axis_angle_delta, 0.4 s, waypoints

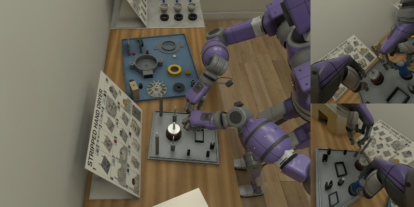R 453 68 76, 0 1 -100, 82 57 0, 24, tips 15 28 124, 24 66 125, 7 67 125, -10 43 56. L 481 202 133, 24 -9 -97, -91 33 -26, 12, tips 15 -33 125, 23 -60 126, 6 -61 125, -10 -40 66. Base. Camera 615 801 1027, 1 -63 -78, -100 0 -1

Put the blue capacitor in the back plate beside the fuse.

right position: 0.0 0.0 -0.7; rotation: -0.59 0.38 0.72 0.7; gripper: 0.8; thumb: 0.0 0.8 -0.2; index: -0.1 -0.5 -0.1; middle: 0.0 -0.4 -0.2; ring: 0.0 0.0 0.0
left position: 0.0 0.0 0.0; gripper: 1.2; thumb: 0.0 0.1 0.0; index: 0.0 0.1 -0.1; middle: 0.0 0.0 0.0; ring: 0.0 0.0 0.0
base: 0.0 0.0 0.0
